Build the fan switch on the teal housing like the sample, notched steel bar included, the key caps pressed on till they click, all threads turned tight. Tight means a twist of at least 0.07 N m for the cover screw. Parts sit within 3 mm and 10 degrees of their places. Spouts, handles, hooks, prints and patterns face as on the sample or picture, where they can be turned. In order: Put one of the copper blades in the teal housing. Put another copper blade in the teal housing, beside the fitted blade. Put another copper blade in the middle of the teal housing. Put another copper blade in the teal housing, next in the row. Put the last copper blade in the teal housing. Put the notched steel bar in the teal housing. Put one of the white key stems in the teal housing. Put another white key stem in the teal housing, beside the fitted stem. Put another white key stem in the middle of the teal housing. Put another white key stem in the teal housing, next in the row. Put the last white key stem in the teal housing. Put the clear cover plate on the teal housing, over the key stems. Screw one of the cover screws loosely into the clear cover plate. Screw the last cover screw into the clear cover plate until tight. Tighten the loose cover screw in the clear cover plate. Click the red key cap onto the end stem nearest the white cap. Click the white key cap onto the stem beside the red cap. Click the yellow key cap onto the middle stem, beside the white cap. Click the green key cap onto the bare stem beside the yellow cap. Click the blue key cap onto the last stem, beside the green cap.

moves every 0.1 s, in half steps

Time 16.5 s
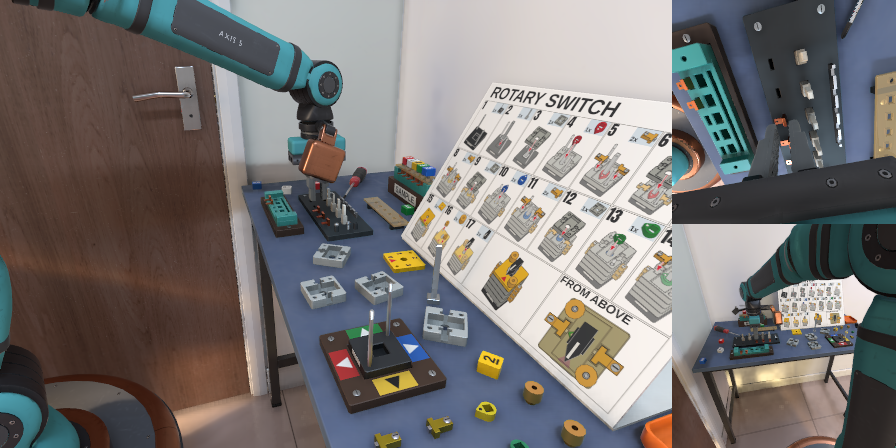C524 R488572454500600500595500530014

R500524497
R500530497
R499528499
R499518499
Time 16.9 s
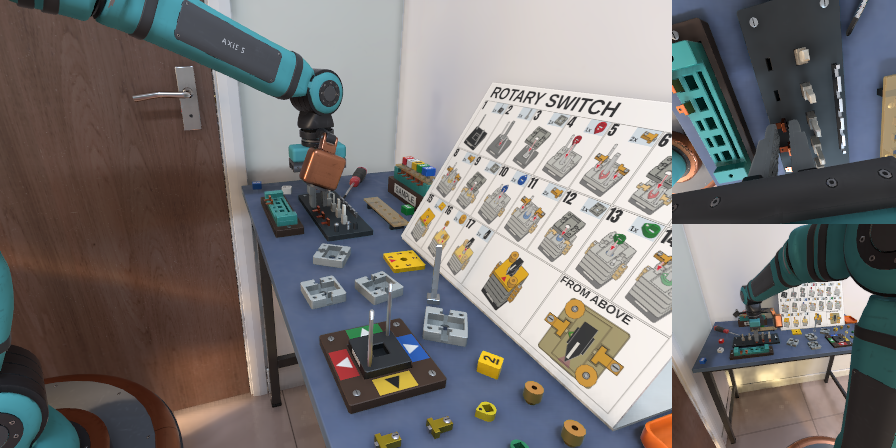C524 R489576454500600500595500530014

R499510499
hold
hold
R499498499500500500486
